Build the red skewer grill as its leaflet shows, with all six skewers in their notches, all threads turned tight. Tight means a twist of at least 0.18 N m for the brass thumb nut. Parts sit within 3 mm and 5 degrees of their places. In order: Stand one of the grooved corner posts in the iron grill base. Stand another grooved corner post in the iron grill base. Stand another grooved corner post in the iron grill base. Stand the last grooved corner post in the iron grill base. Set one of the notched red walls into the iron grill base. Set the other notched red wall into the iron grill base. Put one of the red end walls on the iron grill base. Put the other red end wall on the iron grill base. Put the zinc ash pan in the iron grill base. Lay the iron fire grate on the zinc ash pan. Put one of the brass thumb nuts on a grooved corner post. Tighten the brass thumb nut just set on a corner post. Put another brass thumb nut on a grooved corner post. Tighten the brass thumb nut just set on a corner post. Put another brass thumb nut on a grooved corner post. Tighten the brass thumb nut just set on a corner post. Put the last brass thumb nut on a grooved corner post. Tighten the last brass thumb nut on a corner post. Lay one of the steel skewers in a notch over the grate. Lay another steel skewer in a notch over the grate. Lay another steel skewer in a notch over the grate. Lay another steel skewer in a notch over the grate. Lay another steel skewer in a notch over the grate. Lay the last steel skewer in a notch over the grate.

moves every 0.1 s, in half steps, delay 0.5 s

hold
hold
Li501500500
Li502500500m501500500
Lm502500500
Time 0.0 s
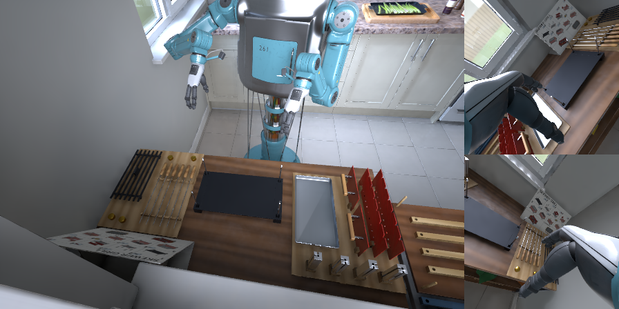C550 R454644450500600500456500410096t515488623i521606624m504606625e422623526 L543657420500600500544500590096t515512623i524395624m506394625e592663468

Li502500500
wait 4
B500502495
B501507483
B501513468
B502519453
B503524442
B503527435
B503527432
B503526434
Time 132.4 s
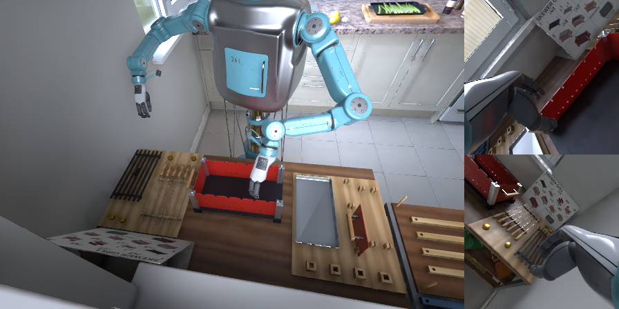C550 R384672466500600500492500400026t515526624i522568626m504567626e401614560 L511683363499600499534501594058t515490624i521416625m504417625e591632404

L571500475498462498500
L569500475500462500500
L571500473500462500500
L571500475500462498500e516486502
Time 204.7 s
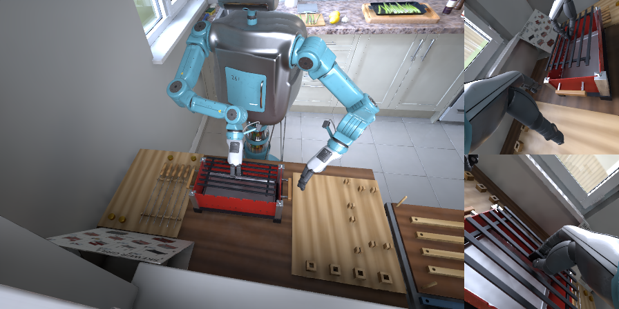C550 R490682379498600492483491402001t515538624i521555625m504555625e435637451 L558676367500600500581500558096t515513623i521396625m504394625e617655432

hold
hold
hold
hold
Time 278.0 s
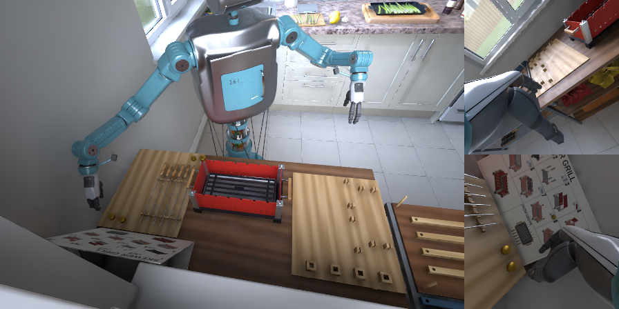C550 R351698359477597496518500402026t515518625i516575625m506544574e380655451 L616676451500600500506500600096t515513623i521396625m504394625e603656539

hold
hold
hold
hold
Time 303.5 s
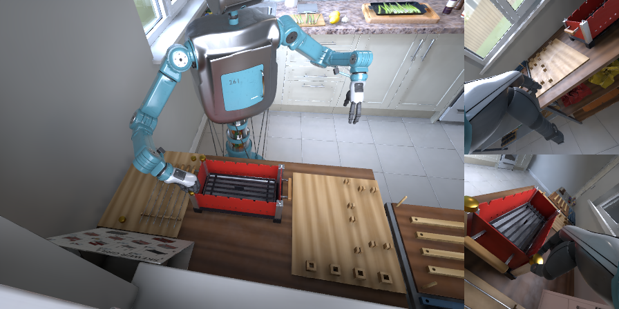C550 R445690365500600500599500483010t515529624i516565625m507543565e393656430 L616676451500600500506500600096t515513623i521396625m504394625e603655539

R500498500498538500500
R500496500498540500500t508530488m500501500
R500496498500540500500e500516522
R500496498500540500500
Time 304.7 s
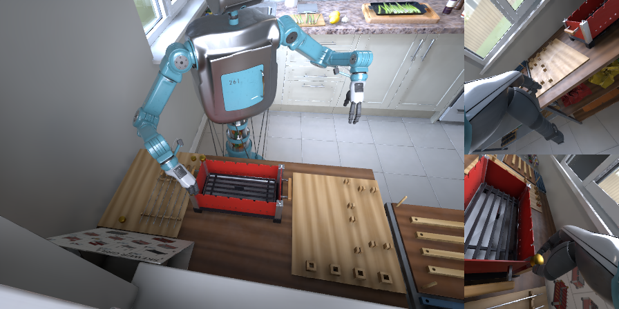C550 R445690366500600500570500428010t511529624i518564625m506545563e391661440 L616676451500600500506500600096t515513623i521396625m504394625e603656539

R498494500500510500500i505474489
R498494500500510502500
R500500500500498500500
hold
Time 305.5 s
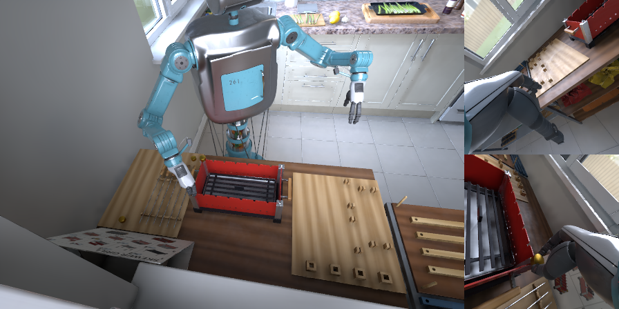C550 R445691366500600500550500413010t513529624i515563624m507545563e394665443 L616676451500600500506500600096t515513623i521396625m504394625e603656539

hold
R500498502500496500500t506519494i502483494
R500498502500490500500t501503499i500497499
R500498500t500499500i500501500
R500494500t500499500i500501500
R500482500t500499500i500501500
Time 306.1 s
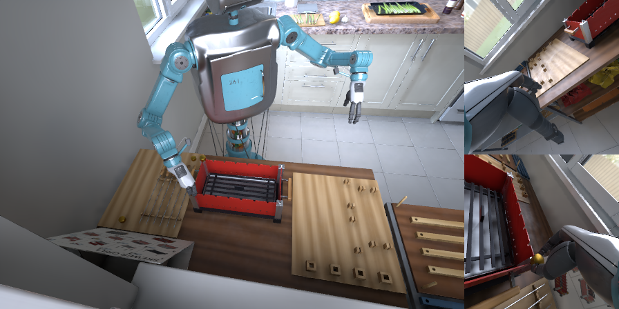C550 R445691366500600500553499415010t514529624i516563625m507545563e393665443 L616676451500600500506500600096t515513623i521396625m504394625e603656539

R496470500t500498500i500502500
R480464498500504500500t501492500i500507500m500499503
R458466496500506500500t501491500i500509500m500499506
R428480492500510500500i500506500
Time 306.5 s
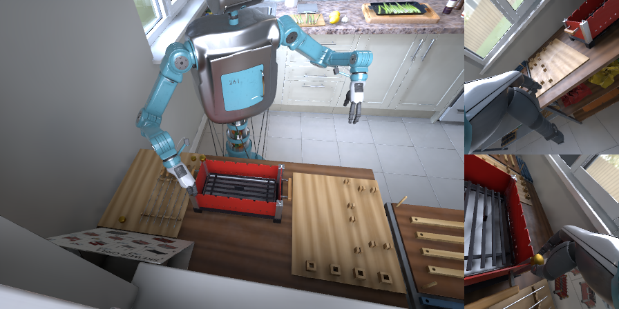C550 R445691366501600500557499418014t513527624i516566625m507545563e393664443 L616676451500600500506500600096t515513623i521396625m504394625e603656539

R407492488500512500500t501498500m500500506
R395500487500514500500m500500505
R395500487502514502500i500501500m500499505
R395500487502514502500e482490520
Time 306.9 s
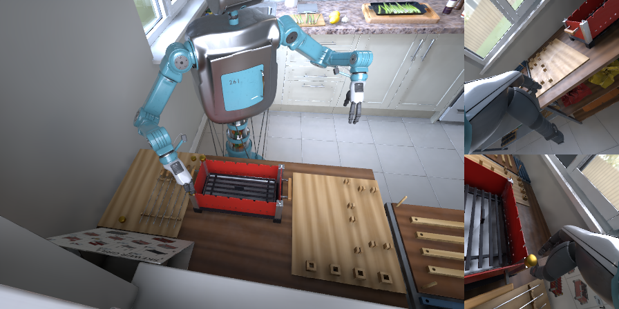C550 R442684365500600499555499416020t514522624i515571625m507545565e391662441 L616676451500600500506500600096t515513623i521396625m504394625e603656539

R395500487500514500500
R395502487500514500500
R395500487500512502500
R395500487500512502500
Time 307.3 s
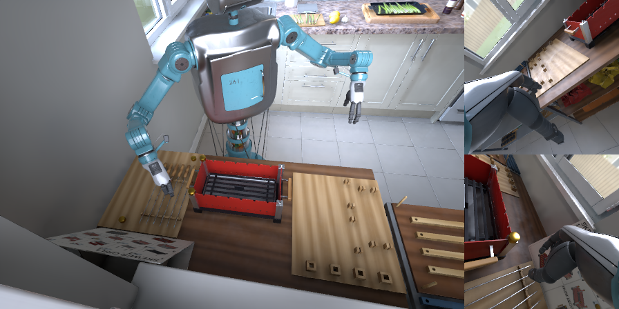C550 R422683363501600499547499412026t515518624i515575625m507544572e385658446 L616676451500600500506500600096t515513623i521396625m504394625e603656539

R395500487500514502500
R397506487500516502500
R399514485500516502500
R409536488500516500500
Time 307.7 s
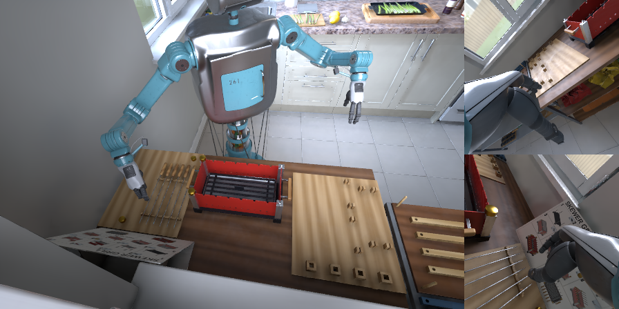C550 R400683361501600500538499408026t515518624i515575625m507543574e381656450 L616676451500600500506500600096t515513623i521396625m504394625e603656539

R421558490500518502500
R447582492500518502500
R470596495500516502500
R488596499500514502500
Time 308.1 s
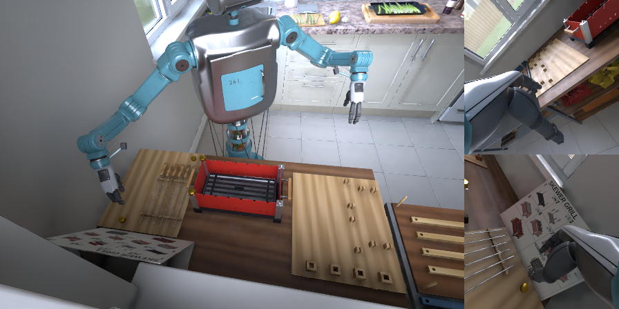C550 R378683358500600500529500404026t515518624i515575625m507543574e378652449 L616676451500600500506500600096t515513623i521396625m504394625e603656539

R498584500500512502500
R502562500500508502500
R502540500
R502520500500502500500
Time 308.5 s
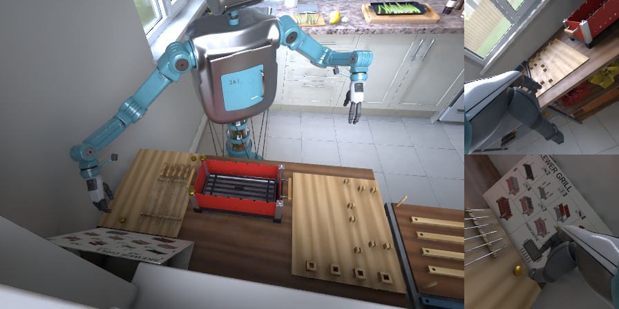C550 R363697356501600500517500401026t515518624i515575625m507543574e379652447 L616676451500600500506500600096t515513623i521396625m504394625e603656539

hold
hold
R500500500
hold
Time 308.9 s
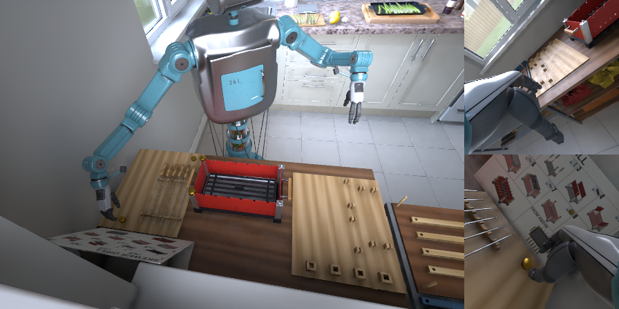C550 R362713356500600500510500400026t515518624i515575625m507543574e384657446 L616676451500600500506500600096t515513623i521396625m504394625e603656539

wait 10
R500502498
R500510496
R499520492
R499534492
R499540494t501503500i500498500
R500536498t501505500i500496500
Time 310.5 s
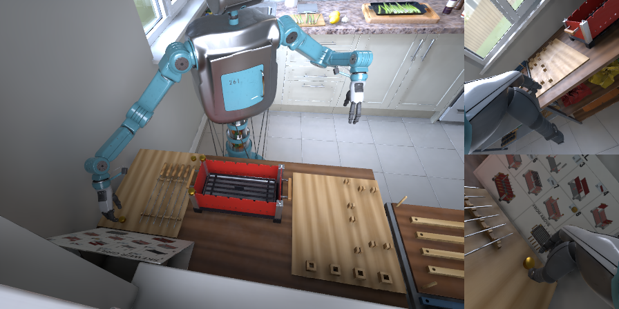C550 R362714356500600500509500400026t515518624i515575625m507543574e385658445 L616676451500600500506500600096t515513623i521396625m504394625e603656539

R500528498t500505500
R500516500t500504500i500496500
Rt500504500i500497500
R500500500i500497500
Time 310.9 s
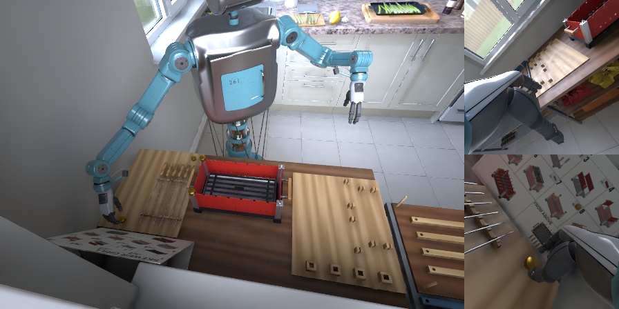C550 R362718355500600500509500400026t515518624i515575625m507543574e386658443 L616676451500600500506500600096t515513623i521396625m504394625e603656539

Rt500504500i500497500
Rt500504500i500497500
Rt500504500i500497500
Rt500499500i500497500
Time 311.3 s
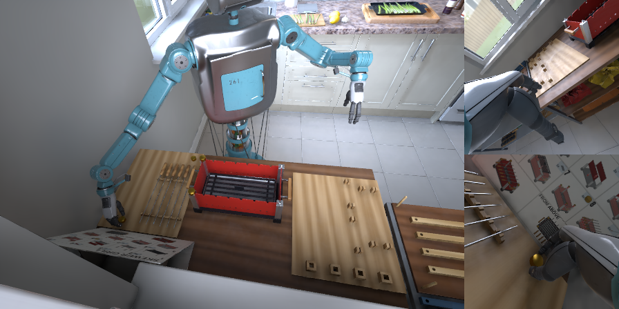C550 R362724354500600500509500400020t515523624i515572625m507543574e389659440 L616676451500600500506500600096t515513623i521396625m504394625e603656539

Rt500502500i500499500
Rt500506499i500496499m500500498
Rt501511497i501492498m500500497
Ri501491498m500500497
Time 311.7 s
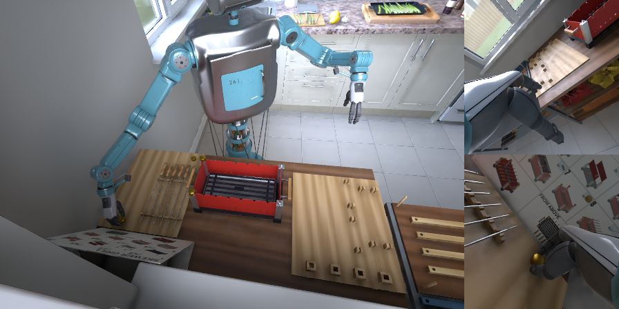C550 R362724355500600500509500400013t516527624i516568625m507543574e389659440 L616676451500600500506500600096t515513623i521396625m504394625e603656539

Rt500510497i501490497m500500497
R500488500t500509498m500500497
R500474500i501490498m500500497
R498450500500496500500m500500497
R500428500500494500500
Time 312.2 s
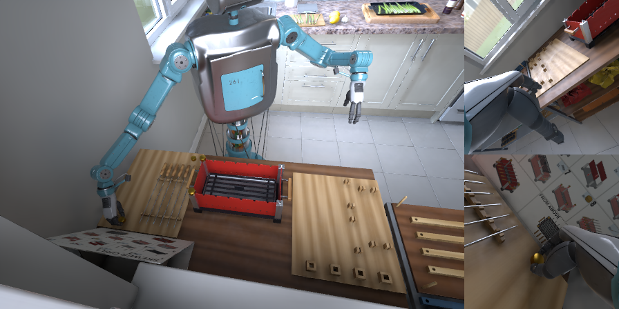C550 R362724355500600500509500400010t516530624i516567625m507543572e389659440 L616676451500600500506500600096t515513623i521396625m504394625e603656539

R500408500500492500500m500500497
R500396500500490500500
R504390500500486500500m500500497
R512390499500486500500
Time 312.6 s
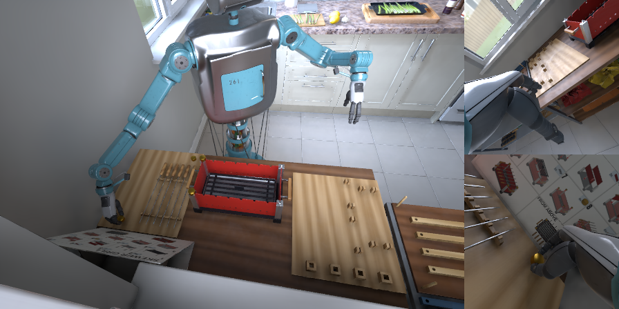C550 R362721355500600500509500400010t515530624i515566625m507543568e388658441 L616676451500600500506500600096t515513623i521396625m504394625e603656539

R540410500500486498500
R574440500500486498500m500501499
R599470498500486500500
R609488497500486500500
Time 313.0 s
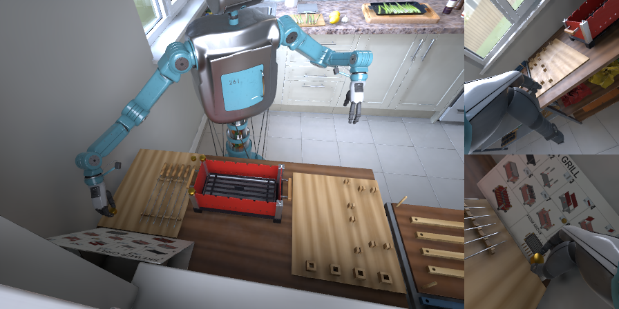C550 R362701354499600500516500401010t515530624i515566625m507543565e382654444 L616676451500600500506500600096t515513623i521396625m504394625e603656539

R611498500500486498500
R611500500500488498500
R613500498500488498500
R613500498500486498500
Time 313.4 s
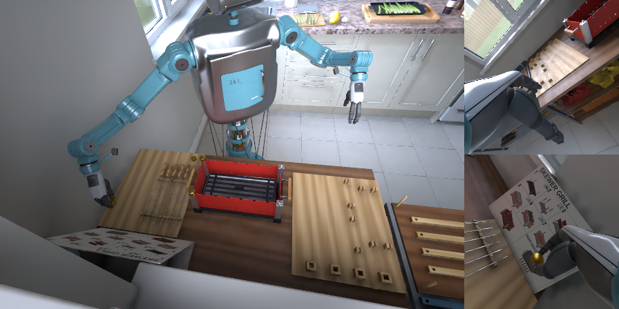C550 R371685354499600499525500403010t515530624i515566625m507544564e378650446 L616676451500600500506500600096t515513623i521396625m504394625e603656539

R611500500500486498500
R611500500500488500500
R613500500500488500500
R613500500500488498500
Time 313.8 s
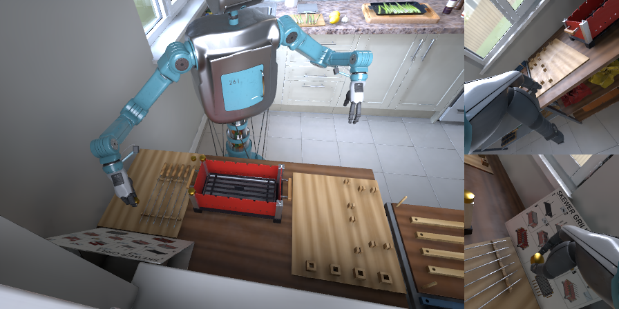C550 R397684354499600499535500406010t515530624i515566625m507544563e381653445 L616676451500600500506500600096t515513623i521396625m504394625e603656539

R611500500500488498500e550522463
R611500500500486498500
R613498498500486500500
R611498498500488500500
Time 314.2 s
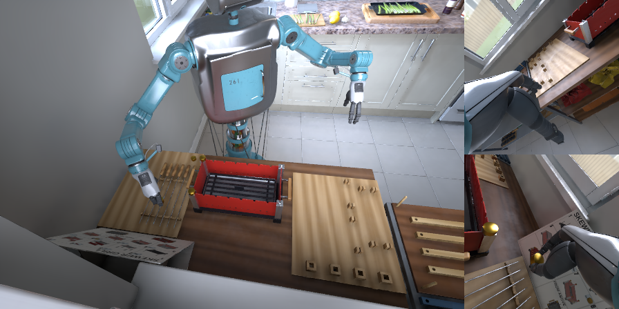C550 R420684353499600500544500410010t515530624i515566625m507544563e385656440 L616676451500600500506500600096t515513623i521396625m504394625e603656539

R611500500500488498500
R611500500500488498500
R611500500498488500500
R613498500498488500500
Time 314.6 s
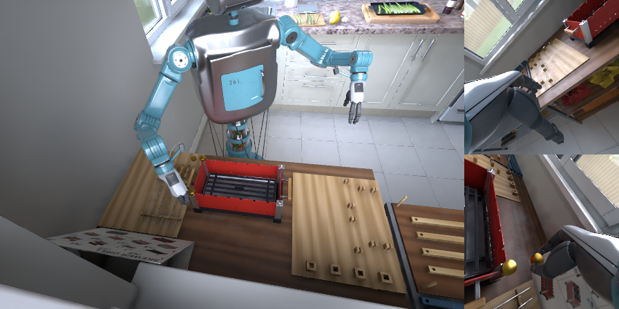C550 R444684353499600500552500415010t515530624i515566625m507544563e395660432 L616676451500600500506500600096t515513623i521396625m504394625e603656539

R613500500500488500500
R611500500500488498500
R611500498500486498500
R611498500500486500500
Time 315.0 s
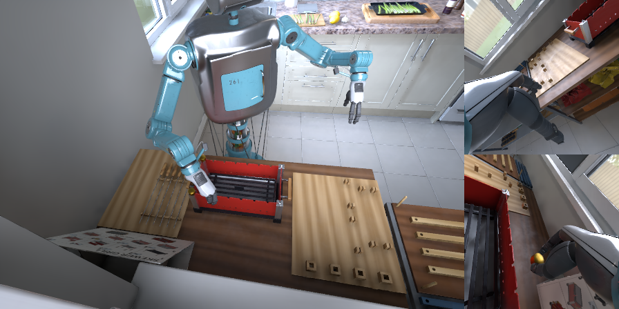C550 R468684352499600500559500419010t515530624i515566625m507544563e409662424 L616676451500600500506500600096t515513623i521396625m504394625e603656539

R611498500498488500500
R611500500498488498500
R605500499498488498500e576470484
R595498500500490500500e564462483
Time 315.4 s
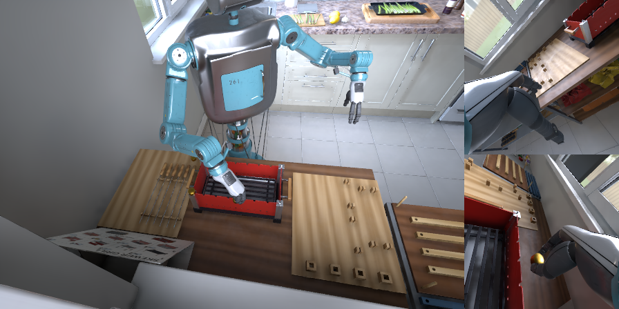C550 R489684352499600500565501424010t515530624i515566625m507544563e425662417 L616676451500600500506500600096t515513623i521396625m504394625e603656539

R570504499500492500500e547470489
R544512501500494498500
R520512500
hold
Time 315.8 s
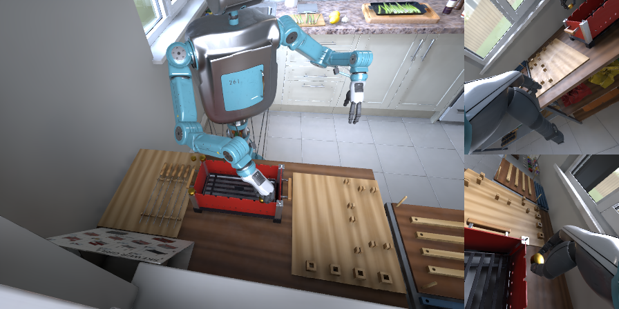C550 R515684352499600500573500432010t515530624i515566625m507544563e443658413 L616676451500600500506500600096t515513623i521396625m504394625e603656539

R500500500498500500500
R500500500
hold
hold
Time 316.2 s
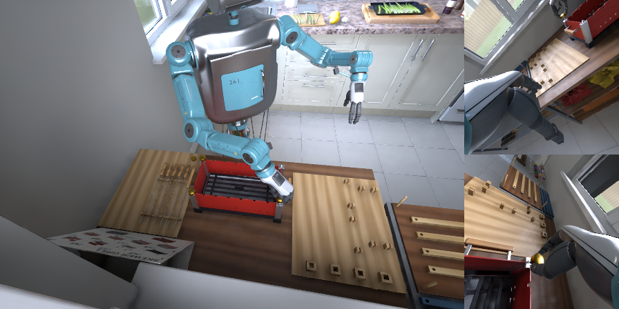C550 R528685352499600500577501436010t515530624i515566625m507544563e454652410 L616676451500600500506500600096t515513623i521396625m504394625e603655539

hold
hold
hold
hold
hold
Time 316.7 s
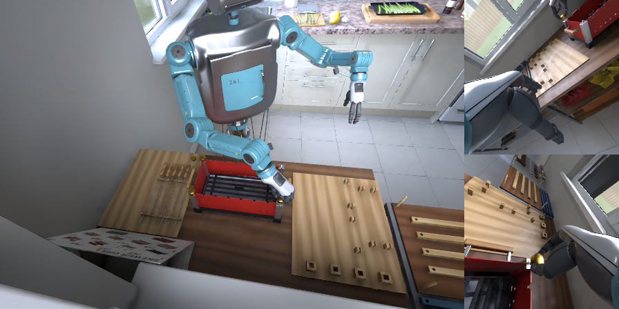C550 R529686351500600500577500436010t515530624i515566625m507544563e455652410 L616676451500600500506500600096t515513623i521396625m504394625e603656539

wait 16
R500500500
R498504500
R498508500
R498510500
R500510500
R500510500
R500510500
R500510500
R500508500
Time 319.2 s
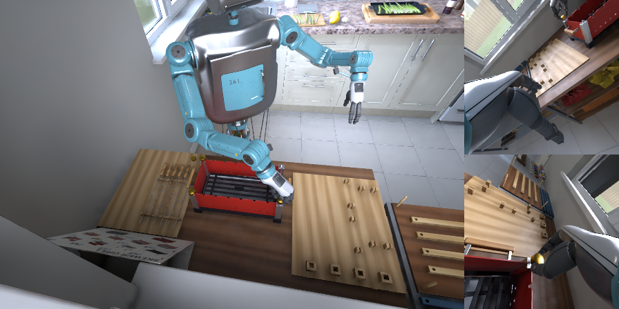C550 R528687351500600500577500436010t515530624i515566625m507544563e454653410 L616676451500600500506500600096t515513623i521396625m504394625e603656539

hold
hold
hold
hold
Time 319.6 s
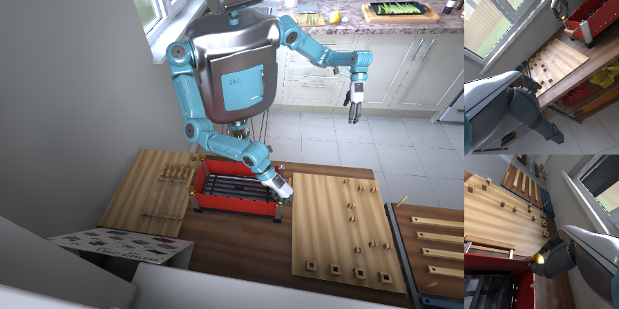C550 R528689351499600500577500436010t515530624i515566625m507544563e454653411 L616676451500600500506500600096t515513623i521396625m504394625e603656539

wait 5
R500500500t500507498i501493498
R502498504t500502500i500498500
R510500519t500499500i500501500
R515504534502498498500t500499500i500501500
R499504532t500498500i500501500
R475502511t500494500i500505500m500499503
R471502487t500491500i500507500m500500506
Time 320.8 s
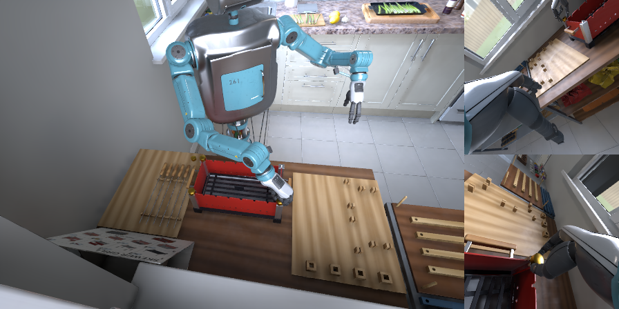C550 R528690352500600499577500436011t515529624i515566625m507544563e454654411 L616676451500600500506500600096t515513623i521396625m504394625e603656539

R477502471i500505500m500500506
R471500471500502502500m500500506
R461500484m499500505
R459502506i499494499m499500504
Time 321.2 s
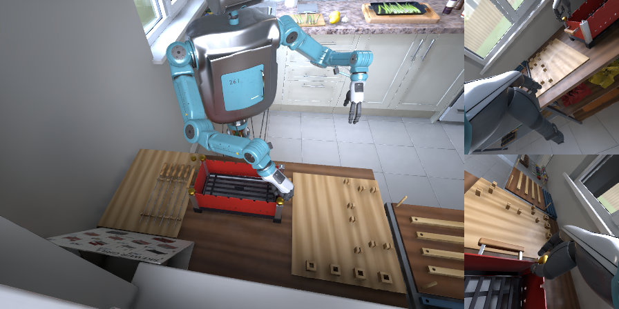C550 R529690357500600500577500436013t515528624i515568625m507544563e453656413 L616676452500600500506500600096t515513623i521396625m504394625e603656539

R468502519i499491499
R503500490i501488499
R538500462i502488499m500500501
R561500492i502492499
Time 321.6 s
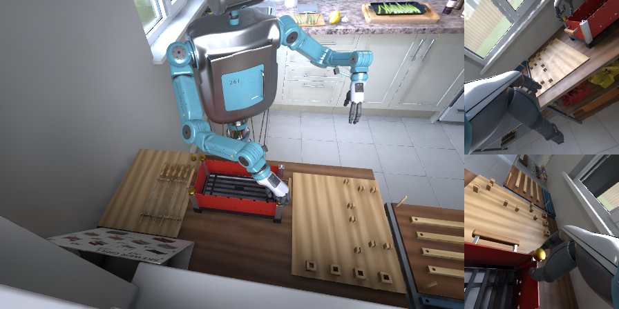C550 R524690353500600500577500437028t515520624i516581626m507544571e450656412 L616677451500600500506500600096t515513623i521396625m504394625e603656539

R558500542i501498500
R523498549i500502501
R484498522i500503501
R473502489
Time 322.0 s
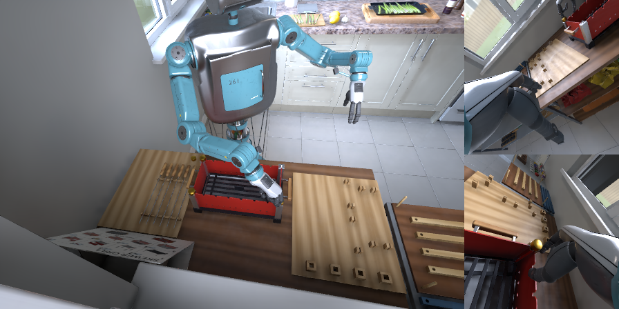C550 R521690352500600500577500436025t515519624i514574625m506544573e446657412 L616676451500600500506500600096t515513623i521396625m504394625e603656539

R479502472
R471502471
R461502484i498496499
R459502506i498492499
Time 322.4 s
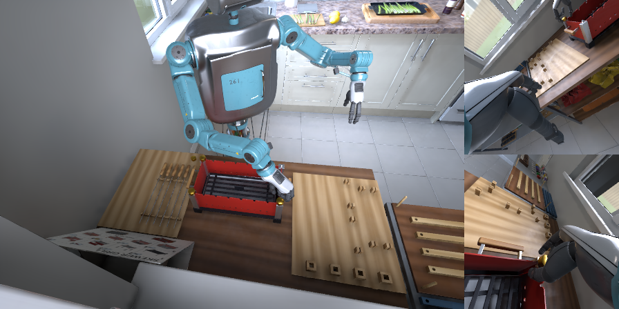C550 R529690356500600500577500436023t515519624i516572625m506543574e454656413 L616676452500600500506500600096t515513623i521396625m504394625e603655539

R468502519i499489499
R503502490i502488499
R540500462i502489499
R561500492i501493499
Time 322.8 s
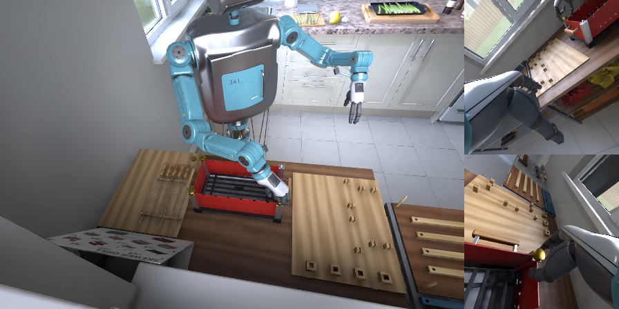C550 R525690354500600500577500437028t515519624i516580626m506544574e451656412 L617677452500600500506500600096t515513623i521396625m504394625e603655539

R560500543i500498500
R523498549i500502501
R484498522i500503501
R473502489
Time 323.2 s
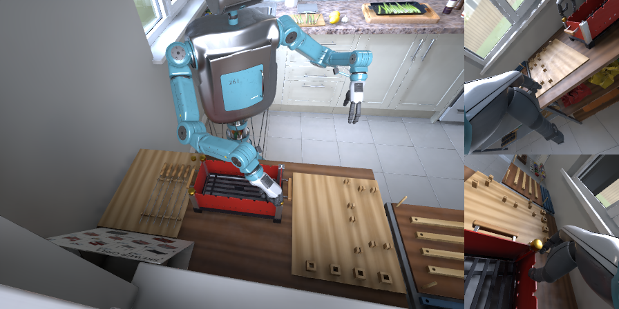C550 R519690353500600500576500436025t515519624i514574625m506543574e446657412 L616676451500600500507500600096t515513623i521396625m504394625e603656539

R479502472i500501500
R471502471
R460502484
R457502506i499493499
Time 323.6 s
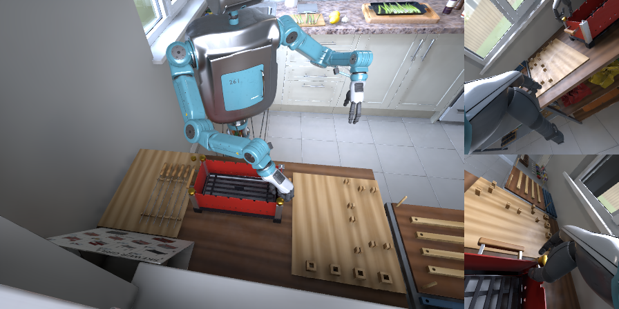C550 R529690357500600500577500436023t515519624i515572625m506543574e454656413 L616676452500600500506500600096t515513623i521396625m504394625e603655539

R470502519i500489499
R514500497i501487499
R554500467i502488499
R552500469i502493499
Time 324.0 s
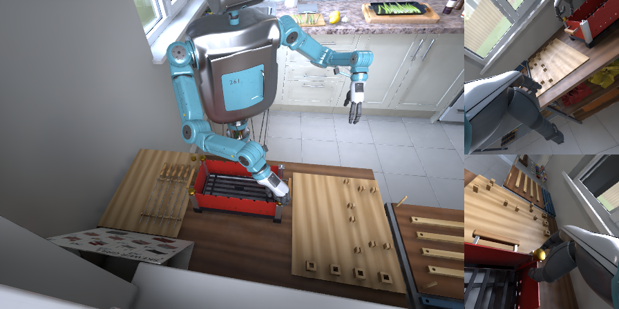C550 R524690353500600500577500437028t515519624i515582626m506544574e451656412 L617677451500600500506500600096t515513623i521396625m504394625e603655539

R525500489
Ri500503501
Ri499505501
hold
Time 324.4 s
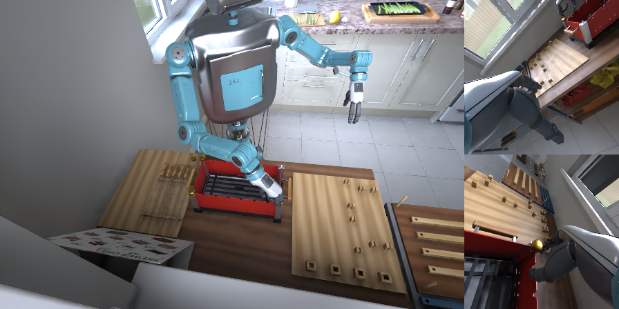C550 R521690352500600500576500435024t515519624i514572625m506543574e447658413 L616676451500600500507500600096t515513623i521396625m504394625e603656539

hold
Ri500501500
R502498498
hold
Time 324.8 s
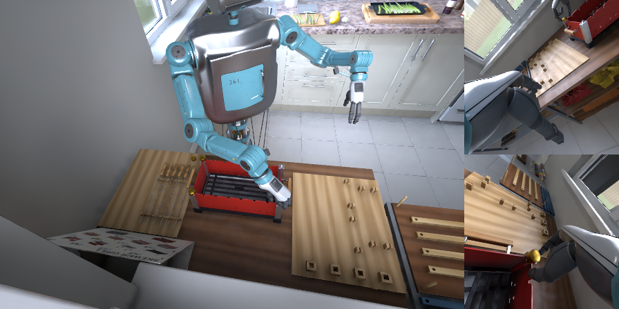C550 R526690349500600500577500436022t515519624i516569624m506543574e454653411 L616676452500600500506500600096t515513623i521396625m504394625e603655539

hold
hold
R502500504
R517500528
